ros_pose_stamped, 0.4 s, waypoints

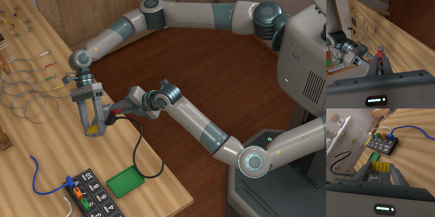R 748 -389 118, 33 73 -60, 36 -69 -63, 70. L 646 -393 161, 36 -69 -63, -39 50 -77, 14. Camera 1209 586 1614, -38 -48 -79, -78 63 -1
right_pose: {position: {x: 0.7483, y: -0.3890, z: 0.1185}, orientation: {x: -0.889, y: -0.101, z: -0.231, w: 0.383}}
right_gripper: {position: 0.0698}
left_pose: {position: {x: 0.6464, y: -0.3933, z: 0.1613}, orientation: {x: -0.265, y: 0.864, z: -0.421, w: 0.079}}
left_gripper: {position: 0.0138}

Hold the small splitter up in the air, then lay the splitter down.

right_pose: {position: {x: 0.7475, y: -0.3838, z: 0.1233}, orientation: {x: -0.885, y: -0.111, z: -0.233, w: 0.388}}
right_gripper: {position: 0.0595}
left_pose: {position: {x: 0.6435, y: -0.3845, z: 0.1680}, orientation: {x: -0.267, y: 0.863, z: -0.422, w: 0.081}}
left_gripper: {position: 0.0000}
